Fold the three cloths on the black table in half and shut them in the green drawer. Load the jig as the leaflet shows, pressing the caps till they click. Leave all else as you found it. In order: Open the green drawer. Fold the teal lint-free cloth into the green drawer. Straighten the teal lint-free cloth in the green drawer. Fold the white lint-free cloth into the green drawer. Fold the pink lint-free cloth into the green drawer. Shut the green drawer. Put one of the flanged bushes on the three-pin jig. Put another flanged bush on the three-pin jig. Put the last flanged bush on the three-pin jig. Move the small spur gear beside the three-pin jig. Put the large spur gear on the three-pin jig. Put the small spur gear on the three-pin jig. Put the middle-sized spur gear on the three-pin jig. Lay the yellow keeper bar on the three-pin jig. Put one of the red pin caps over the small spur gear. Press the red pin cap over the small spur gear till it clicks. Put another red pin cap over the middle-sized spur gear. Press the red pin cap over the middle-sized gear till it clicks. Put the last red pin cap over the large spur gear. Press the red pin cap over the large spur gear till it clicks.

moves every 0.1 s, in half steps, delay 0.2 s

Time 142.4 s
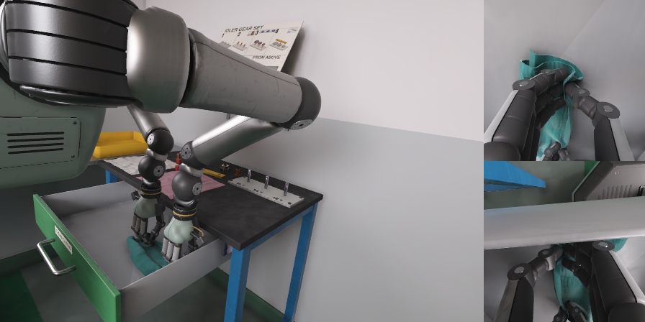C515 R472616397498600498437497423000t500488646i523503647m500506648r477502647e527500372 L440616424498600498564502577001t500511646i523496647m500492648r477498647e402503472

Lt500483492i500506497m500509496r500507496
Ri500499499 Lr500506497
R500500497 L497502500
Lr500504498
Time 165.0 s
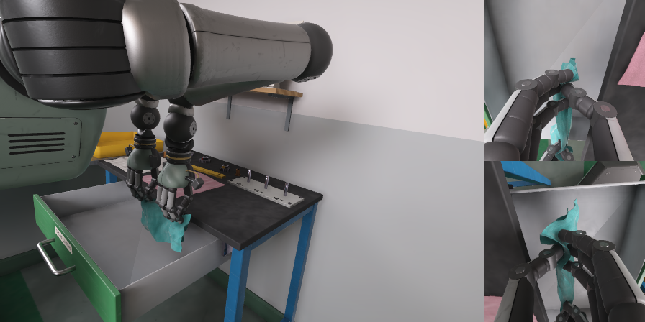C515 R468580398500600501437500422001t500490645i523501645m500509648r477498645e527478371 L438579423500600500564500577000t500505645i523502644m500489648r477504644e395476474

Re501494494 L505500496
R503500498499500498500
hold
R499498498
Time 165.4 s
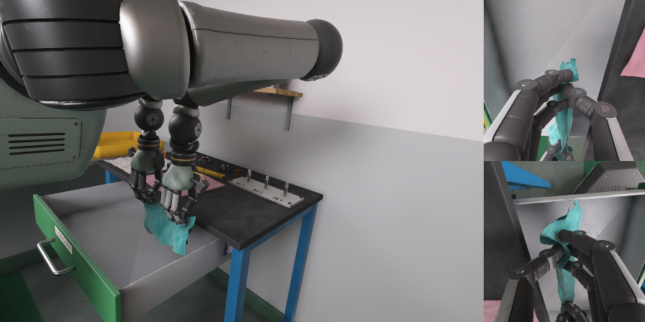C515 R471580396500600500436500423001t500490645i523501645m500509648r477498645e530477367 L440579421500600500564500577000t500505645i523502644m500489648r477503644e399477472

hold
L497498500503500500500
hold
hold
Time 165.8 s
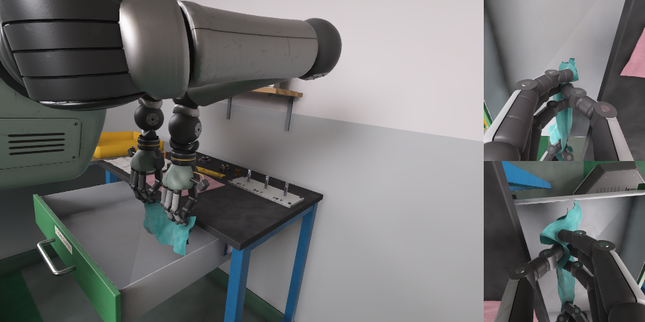C515 R471580396500600500436500423001t500490645i523501645m500509648r477498645e529476367 L440579421500600500564500577000t500505645i523502644m500489648r477503644e399477472

R498502501 L494504505500500500500
R498506507 L494508509
R495512514 L492512513
R495516516 L489516516
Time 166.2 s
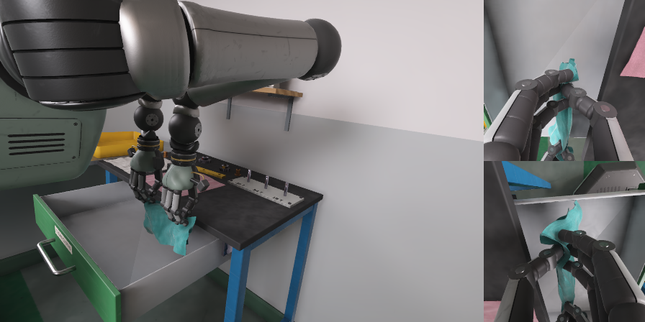C515 R471580397500600500436500423001t500490645i523501645m500509648r477498645e529477367 L440580422500600500564500577000t500505645i523502644m500489648r477503644e399477472

R495518516 L489520516
R495520514 L490522513
R496524508 L492524506e498512501
R497524502 L495526504
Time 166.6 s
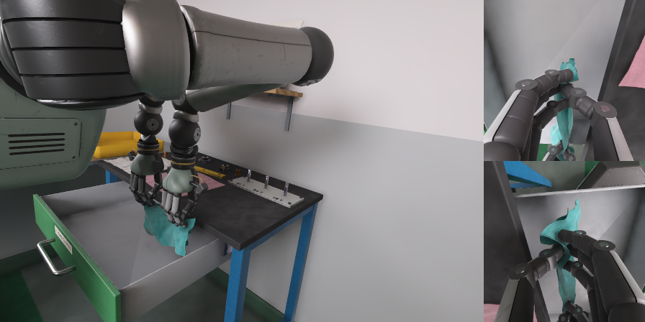C515 R470583400500600500436500423001t500490645i523501645m500509648r477498645e528479370 L439583424500600500564500577000t500505645i523502644m500489648r477503644e397479474

R496526498 L496526501
R495528496 L492526496
R492526493 L490528493
R492526489 L491528492
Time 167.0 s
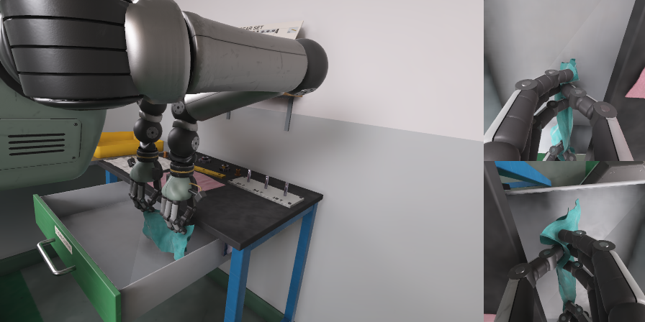C515 R469590401500600500436500423001t500490645i523501645m500509648r477498645e527484372 L438589425500600501564499577000t500505645i523502644m500489648r477503644e397483474

R492524489 L490524490
R492524489 L489522488
R489522486 L488520487
R488520484501502502500 L486520485
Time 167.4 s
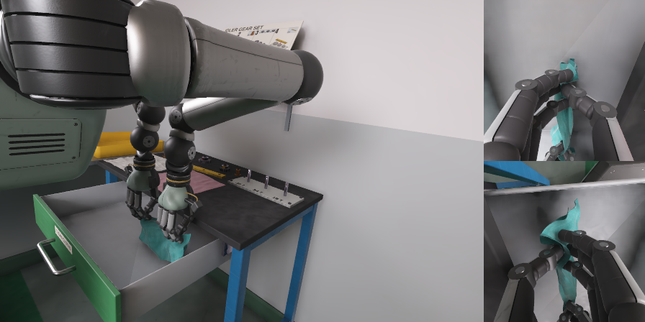C515 R467595399501600500437500423001t500490645i523501645m500509648r477498645e526488374 L436595423500600501564500577000t500505645i523502644m500489648r477503644e398488474

R487518482 L485518484
R486518481500500500500 L484518482
R484518479 L484516482
R483516480e492514509 L483516480
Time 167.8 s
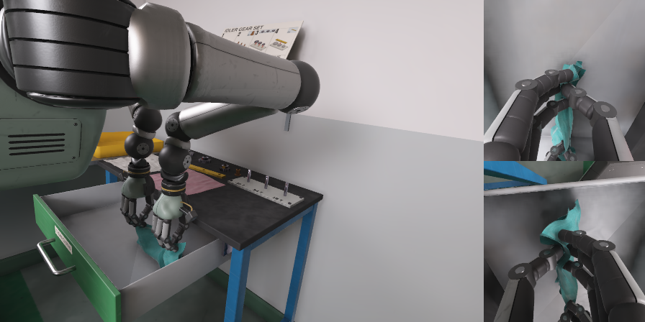C515 R465600396500600500436500423001t500490645i523501645m500509648r477498645e526493374 L434600420500600501564500577000t500505645i523502644m500489648r477503644e400492474

R483514480e493512508 L483516480
R484516479e495514506 L483516480
R484516479 L484516482
R484514479 L484514482
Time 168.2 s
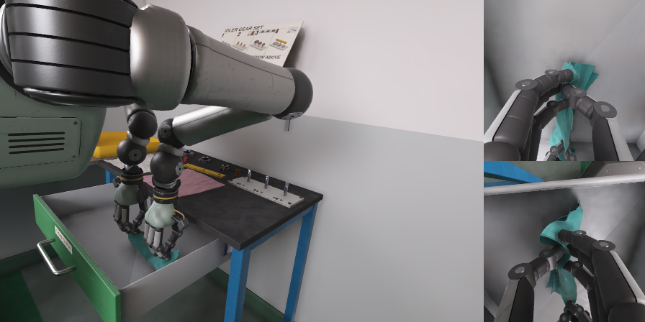C515 R461604392500600500436500423001t500490645i523501645m500509648r477498645e523496377 L430604416500600501564499577000t500505645i523502644m500489648r477503644e402496473

R484512479 L483514480
R484514479 L482514479
R484514479 L483512480
R483514478 L483512480
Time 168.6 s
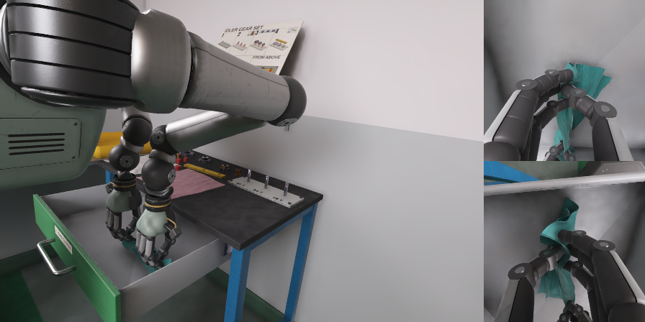C515 R458608388500600500436500423001t500490645i523501645m500509648r477498645e521500378 L427607412500600501564499577000t500505645i523502644m500489648r477503644e404500472

R483512478 L483514480
R484512479 L483514480
R486512481 L486512481
R487510482 L488510484e510510493
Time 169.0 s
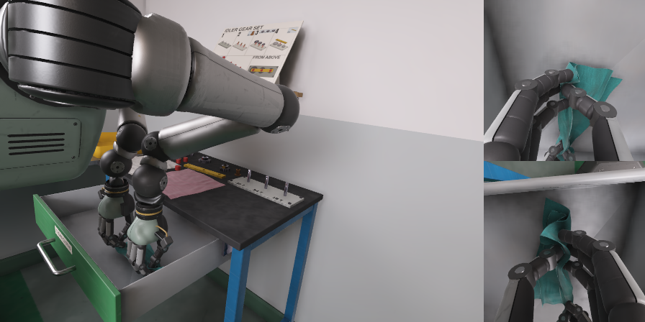C515 R454611384500600500436500423001t500490645i523501645m500509648r477498645e519504380 L423611408500600501564500577000t500505645i523502644m500489648r477503644e405505470

R492508486 L488508487
R496506491 L493506490
R496502495 L496502495
hold
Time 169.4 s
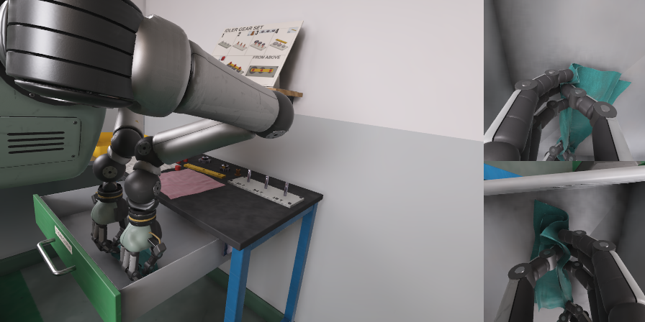C515 R452613381500600500436500423001t500490645i523501645m500509648r477498645e517507381 L421613405500600501563500577000t500505645i523502644m500489648r477503644e408508469

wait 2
Rt500510495i500500499m500492496r500500499 Lt500491495i500497501m500509496r500498501
R500500497t500496499i500513502m500505499r500514502 Lt500506499i500484503m500497499r500484503
Rt500481500i500524502m500519499r500526502 Lt500523500i500471503m500484499r500469503
Rt500475500i500528501m500518499r500530501 Lt500528501i500475502m500483499r500467502
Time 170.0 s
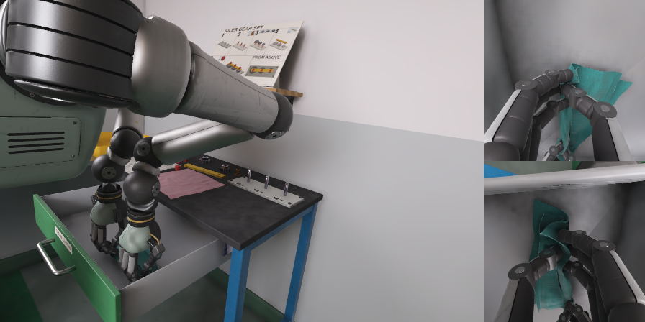C515 R452613381500600500436500423001t500490645i523501645m500509648r477499645e517508381 L421613405500600501564500577000t500505645i523502644m500488648r477503644e408508468

Rt500477500i500521500m500519499 Lt500526500i500481500m500481499
Rt500486500i500513500m500512500r500514500 Lt500515500i500487500
Rt500494500i500506500m500507500r500507500
hold
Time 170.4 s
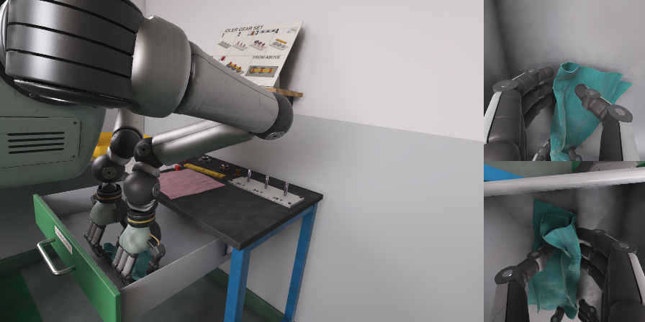C515 R452613380500600500436500423037t500471645i523527647m500526647r477526647e517508381 L420613405500600501563500577036t500527645i523476647m500473647r477472647e408508469

hold
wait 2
R498498497
L498500497
R498498497
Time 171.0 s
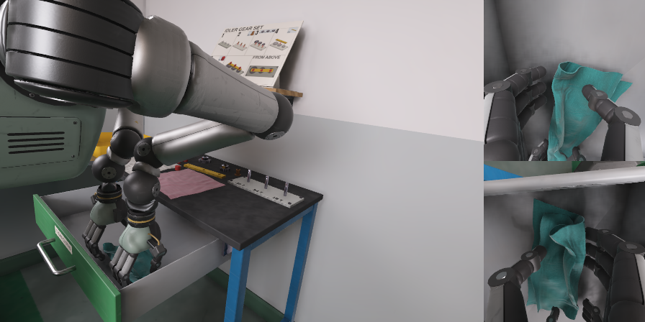C515 R452613380500600500436500423050t500466645i523533647m500533647r477533647e517508381 L420613405500600501563500577050t500534645i523468647m500467646r477467647e408508469

R498500497 L498498497
R498500497
R498498497
R496498495
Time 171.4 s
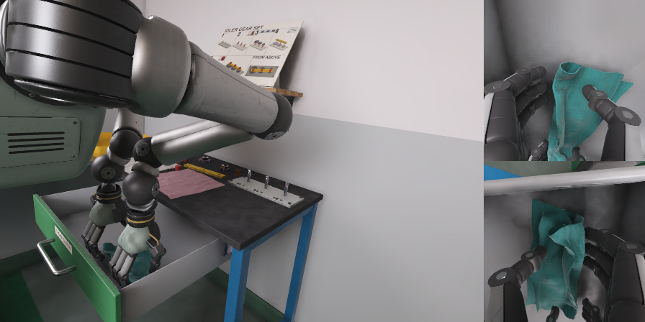C515 R451613380500600500436500423050t500466645i523533647m500533647r477533647e516508381 L420613405500600501563500577050t500534645i523467647m500467646r477467647e408509468

L498500497
R498500497
R498500497
R496498495
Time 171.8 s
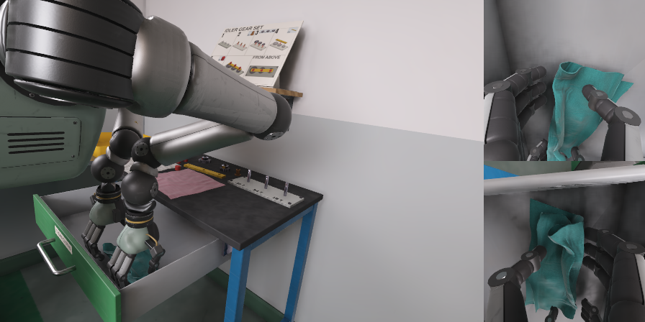C515 R451613380500600500436500423050t500466645i523533647m500533647r477533647e516508382 L420613404500600501563500577050t500534645i523467647m500467646r477467647e408509468

L498498497
R498498497
R498500497
R498500497
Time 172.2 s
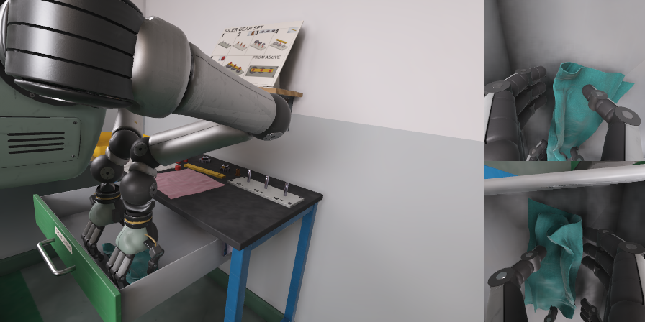C515 R450613379500600500436500423050t500466645i523533647m500533647r477533647e516508382 L420613404500600501563500577050t500534645i523467647m500467646r477467647e408509468

L499500496
R499498496
L499498498
hold
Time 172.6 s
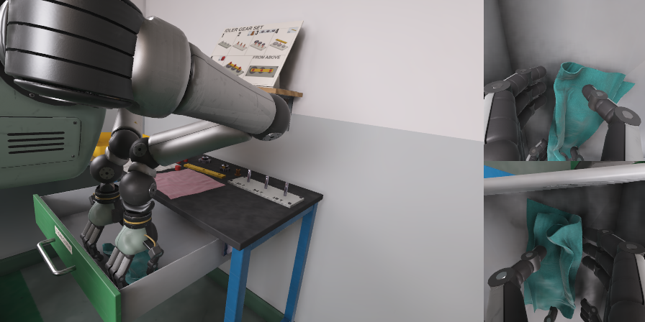C515 R450613379500600500436500423050t500466645i523533647m500533647r477533647e515509382 L420613404500600501563500577050t500534645i523467647m500467646r477467647e408509468

hold
hold
R499492498 L499492498
R499484498 L499484498
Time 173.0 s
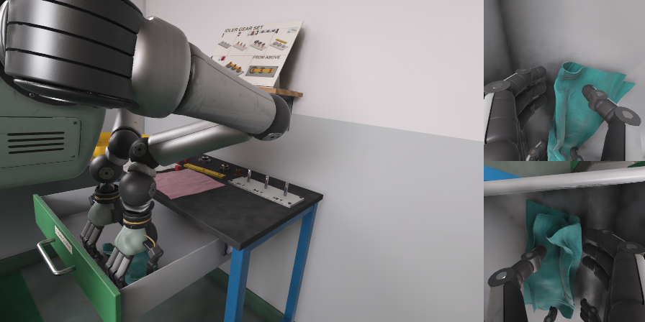C515 R450613378500600500436500423050t500466645i523533647m500533647r477533647e515509382 L420613404500600501563500577050t500534645i523467647m500467646r477467647e408509468

R499474498 L500472497
R500466500 L500466497
R502464499 L500464500
R503464500 L502464503
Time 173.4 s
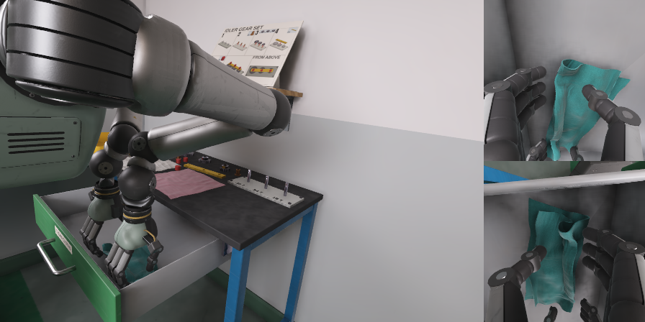C515 R450609379500600500436500423050t500466645i523533647m500533647r477533647e516506382 L420609404500600501563500577050t500534645i523467647m500467646r477467647e409506468

R505464506 L505464506
R510466513e511466494 L508468511
R510476510e515470494 L510476510
R506484508 L508482507
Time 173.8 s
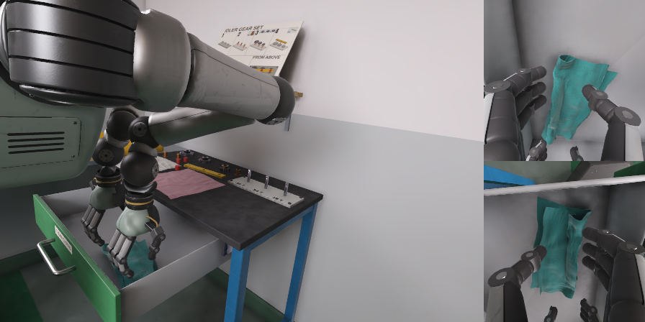C515 R451601380500600500436500423050t500466645i523533647m500533647r477533647e517500383 L421601405500600501563500577050t500534645i523467647m500467646r477467647e409500469

R502492503 L504490502
hold
hold
hold
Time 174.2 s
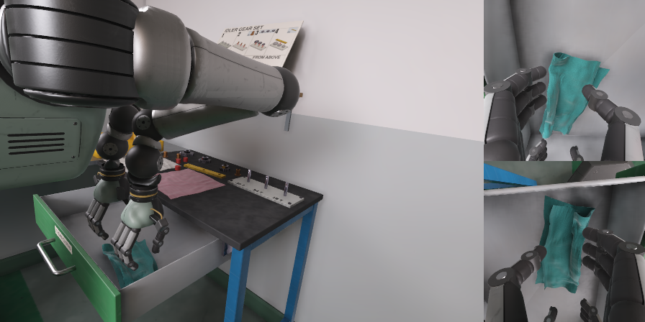C515 R452598381500600500436500423050t500466645i523533647m500533647r477533647e518496382 L422598407500600501564500577050t500534645i523467647m500467646r477467647e408496470

hold
L497500500
R500500497
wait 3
R500498500498502501500t500504500i500496500m500496500r500496500
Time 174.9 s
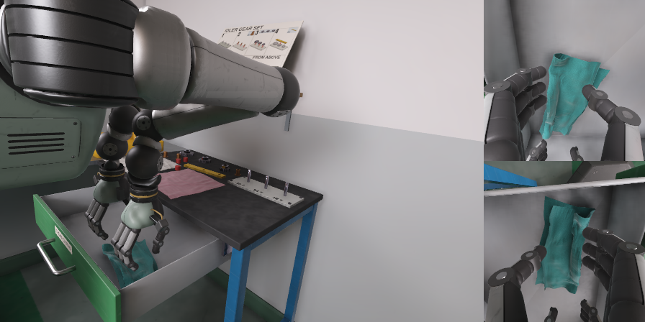C515 R453599381500600500436500423050t500466645i523533647m500533647r477533647e518496382 L422598407500600501564500577050t500534645i523467647m500467646r477467647e408496470

R503500500t500507500i500493500m500493500r500493500
R505502504498504504500t500510500i500490500m500490500r500490500
R505504504495506506500t500512500i500488500m500489500r500489500
R505508504495506506500t500513500i500488500m500488500r500488500
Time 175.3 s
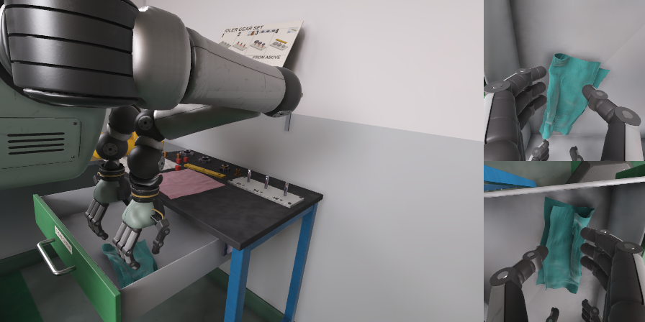C515 R453599382499600499435499424042t500469645i523529647m500529647r477529647e519496381 L422598407500600501564500577050t500534645i523467647m500467646r477467647e408496470

R505512504495506506500t500503499i500498499m500499499r500498499
R505514504494508505500t500507498i500496499m500496499r500496499
R504514502492508506500t500502500i500497500m500498500r500498500
R503516500493506508500t500504500m500496500r500496500
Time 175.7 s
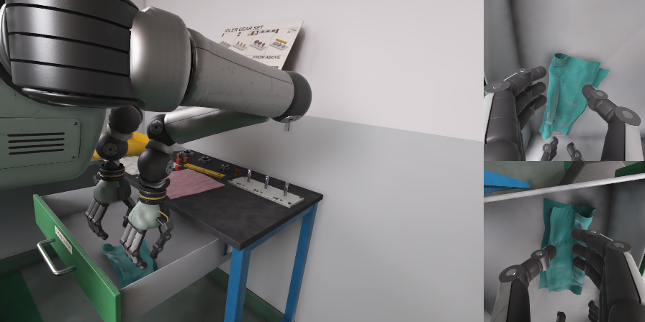C515 R454601383494600495432492427022t500480645i523519646m500519646r477519646e523497377 L422598407500600501564500577050t500534645i523467647m500467646r477467647e408496470

R503518500495506506500m500496501r500496501
R501518502494508505500t500503500i500498500m500499500r500499500
R500520500495506504500t500508498i500496499m500496499r500496499
R498524497498502504500t500501500i500499500m500499500r500499500
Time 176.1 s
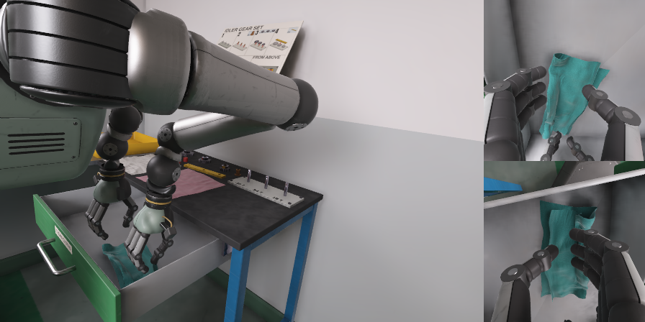C515 R455605383489599490429485432015t500483645i523515647m500516647r477515647e526501373 L422598407500600501564500577050t500534645i523467647m500467646r477467647e408496470

R496528495t500499501
R496528495500500500500t500497501
R496526495
R494520495
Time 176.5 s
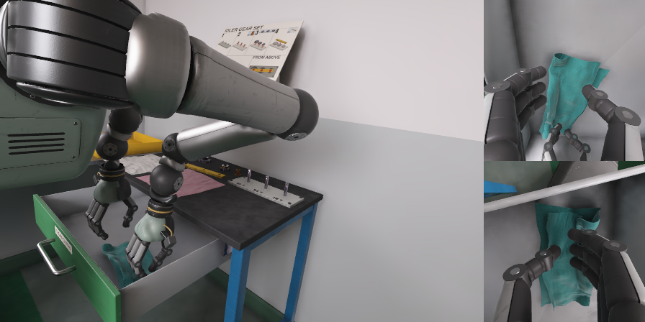C515 R455611383487598488428482433012t500485644i523514647m500515647r477514647e527505372 L422598407500600501564500577050t500534645i523467647m500467646r477467647e408496470

R495514496
hold
hold
hold
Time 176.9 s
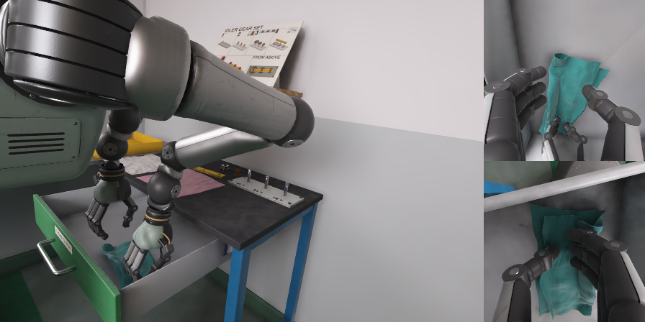C515 R454615382487598488428482433013t500484645i523514647m500515647r477514647e525509372 L422598407500600501564500577050t500534645i523467647m500467646r477467647e408496470

hold
R499500498
hold
R500502497
hold
R499502498
hold
